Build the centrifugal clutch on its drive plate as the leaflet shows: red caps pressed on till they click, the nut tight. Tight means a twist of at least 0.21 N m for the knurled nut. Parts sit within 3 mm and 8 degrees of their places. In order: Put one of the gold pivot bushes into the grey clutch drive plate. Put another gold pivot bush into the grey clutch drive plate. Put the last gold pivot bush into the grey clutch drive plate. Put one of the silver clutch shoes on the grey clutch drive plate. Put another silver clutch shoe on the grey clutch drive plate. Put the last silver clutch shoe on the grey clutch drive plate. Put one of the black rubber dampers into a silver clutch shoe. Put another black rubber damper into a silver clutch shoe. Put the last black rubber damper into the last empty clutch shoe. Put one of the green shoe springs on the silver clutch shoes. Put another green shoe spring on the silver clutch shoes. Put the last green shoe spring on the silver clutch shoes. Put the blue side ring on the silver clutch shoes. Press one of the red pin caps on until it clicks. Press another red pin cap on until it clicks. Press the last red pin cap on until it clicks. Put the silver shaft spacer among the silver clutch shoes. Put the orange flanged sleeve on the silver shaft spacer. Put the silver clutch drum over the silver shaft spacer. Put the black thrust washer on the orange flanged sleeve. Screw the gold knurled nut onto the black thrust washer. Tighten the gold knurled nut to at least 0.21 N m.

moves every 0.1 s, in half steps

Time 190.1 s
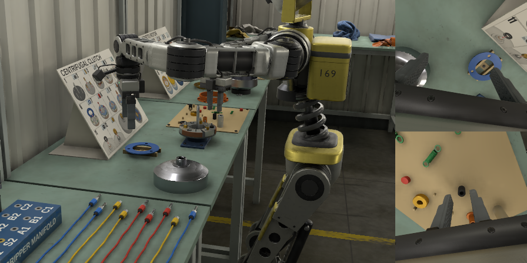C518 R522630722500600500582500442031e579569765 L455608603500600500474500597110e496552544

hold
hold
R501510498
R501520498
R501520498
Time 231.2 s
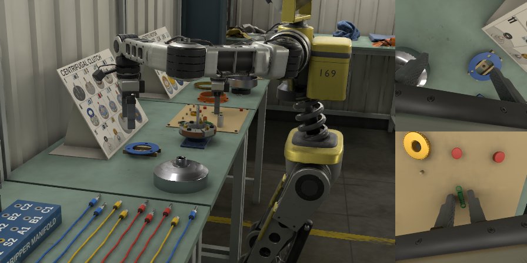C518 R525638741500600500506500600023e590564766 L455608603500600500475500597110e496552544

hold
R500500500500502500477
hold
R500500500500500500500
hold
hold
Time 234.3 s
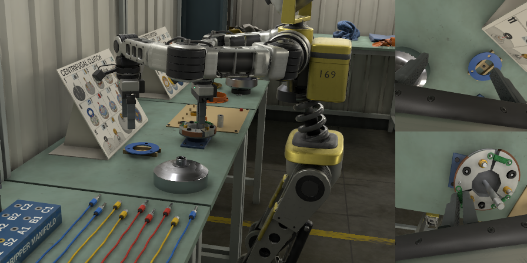C518 R508622647500600500478500598008e519568718 L455608603500600500475500597110e496552544

R500528503
hold
R500500500
hold
R500502500
R499504502
R499508502
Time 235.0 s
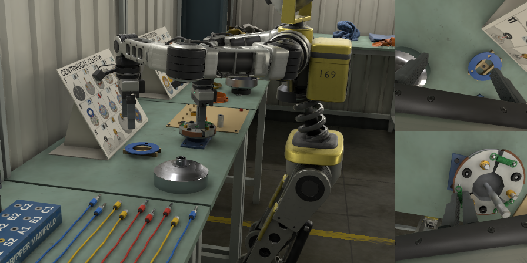C518 R508624648500600500478500598008e520570719 L455608603500600500475500597110e496552544

R500508500
R500508500
R500508500
R500506500
R500504500
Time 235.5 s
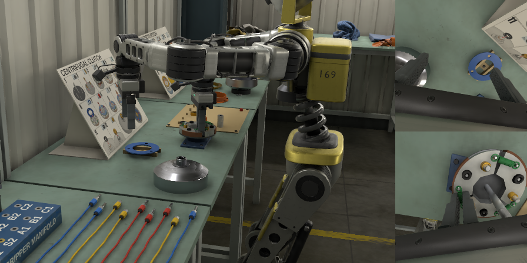C518 R508626648500600500478500598008e520571719 L455608603500600500474500597110e496552544

R500504500
hold
hold
hold
R500500500500502500510 L504506517
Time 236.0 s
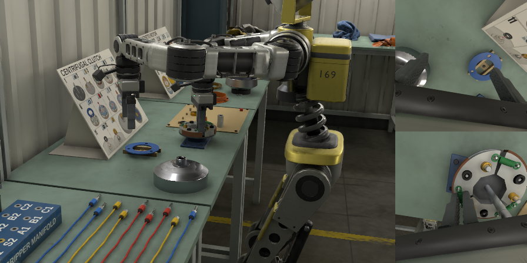C518 R508627648500600500479500598008e520571719 L456608604500600500474500597110e496552544

R500498500500502500507 L509514536
R500490500 L515532554
R500476500 L517550561
R500450500 L519562562
R500426503 L519566562
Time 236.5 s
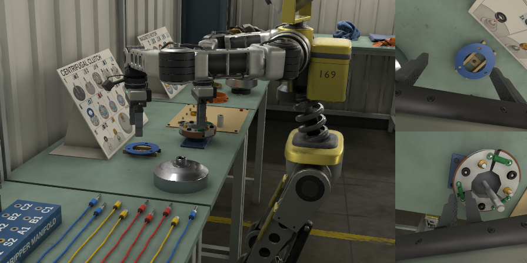C518 R508619648500600500479500598015e520569719 L460619618500600500475500597110e491556553

R501416521500506500500 L517566558
R502422548500516500500 L513562550
R503440575500522500500 L510550535
R506460593500522500513 L506536521
R507476602500522500500 L502520510
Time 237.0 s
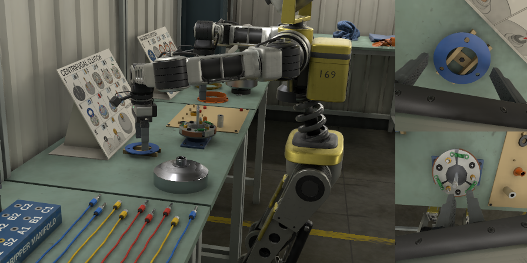C518 R509603665499600499495501600028e525560732 L462633628500600500475500597110e488563562

R504484605501522498500
R504490605501520498500 L500500500
R504492605500520500500
R506496606500520500500
R506498606501520498500
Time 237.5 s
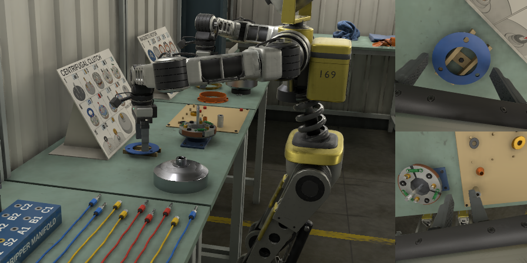C518 R510601693499600499514501599028e545559753 L462633628500600500474500597110e488563562

R506500606501520498500
R506502606501520498500e584492543
R506502606500520500500 Le500494500
R506502606502520501500
R504506608502520501500
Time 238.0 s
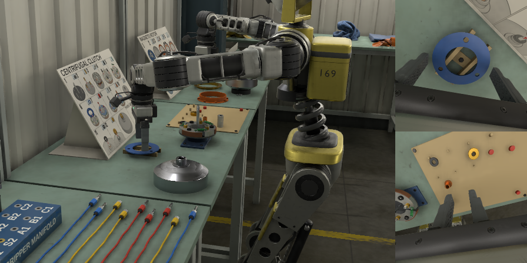C518 R511601722499600500532501595028e567558763 L462633628500600500474500597110e488562562

R504510608501520498500
R504508605501520498500
R505510603500522500500
R505514600502522501500
R505518595502522501500
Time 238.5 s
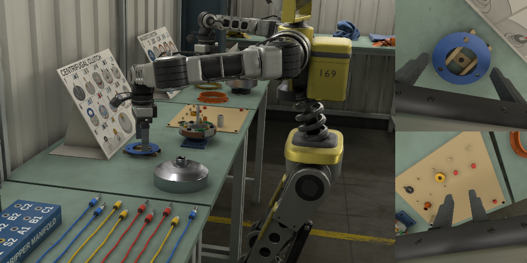C518 R512604749500600500550501587028e581558766 L462633628500600500474500597110e488563563

R502518572500520500500
R502518548500516500500
R501512524
hold
hold
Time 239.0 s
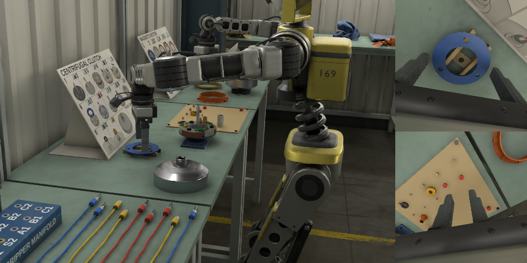C518 R513607758499600499558501582028e585559766 L462633628500600500474500597110e488563563

hold
hold
L500512500
L502520501
L502520501
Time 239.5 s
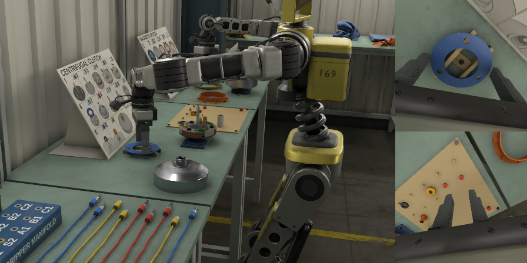C518 R513607758499600500558501582028e585559766 L463636628500600500474500597110e488564563

L499514502
hold
L500502500
hold
L500500500500500500460
L500500500500500500460
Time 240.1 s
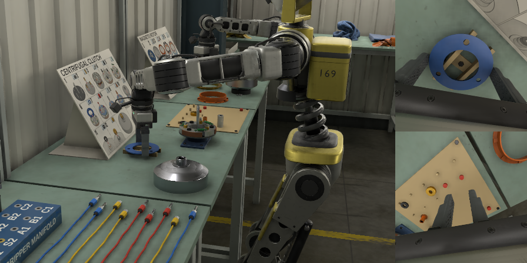C518 R513607758499600500558501582028e584559766 L462637629500600500474500597108e488565563

L500500500500500500460
L500500500500500500490
L500500500500500500490
L500500500500500500490
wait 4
L500486500
L503472503
L515454510
